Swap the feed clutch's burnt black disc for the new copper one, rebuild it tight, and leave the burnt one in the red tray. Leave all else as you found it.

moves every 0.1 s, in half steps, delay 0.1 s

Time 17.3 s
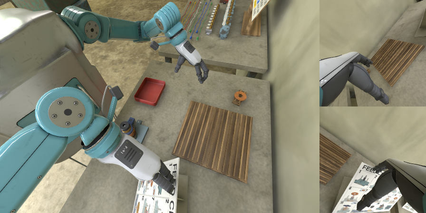C556 R487590267500600500584500445096t515488623i521606624m504606625e421553223 L522607358500600500416500555096t515512623i521394624m504394625e469595425

hold
B497502501
B488506503
B477512505
B465518507
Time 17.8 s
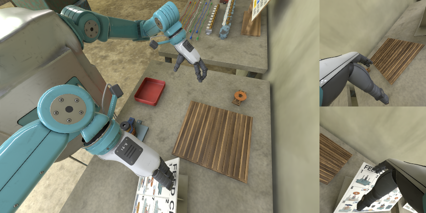C556 R486590270500600500584500445096t515488623i521606624m504606625e421553225 L520607362500600500416500554096t515512623i521394624m504394625e467595428

B456523509
B450527510
B446529511
B445529512
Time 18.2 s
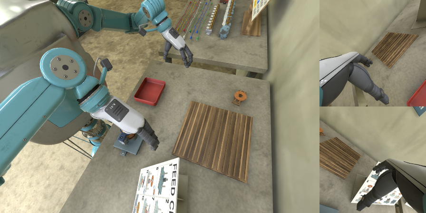C556 R476590293500600500585500448096t515488623i521606624m504606625e413553244 L508607386500600500415500552096t515512623i521394624m504394625e455595447

B446528512
B450526511
B457522509
B466518507
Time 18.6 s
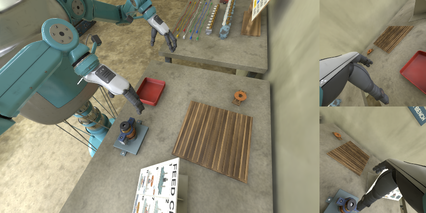C556 R465590319500600500587500451096t515488623i521606624m504606625e403553268 L493607413500600500413500549096t515512623i521394624m504394625e437595473

B476513505
B487507503
hold
hold
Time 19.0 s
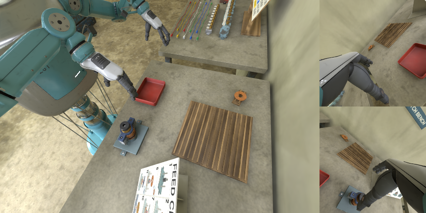C556 R460590329500600500588500452096t515488623i521606624m504606625e398553280 L487607424500600500412500548096t515512623i521394624m504394625e429595485

hold
hold
hold
hold
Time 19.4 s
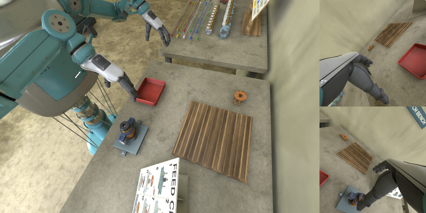C556 R460590328500600500588500452096t515488623i521606624m504606625e398553279 L487607423500600500412500548096t515512623i521394624m504394625e429595485

hold
hold
R498502502502500500500
R495506508508500503500
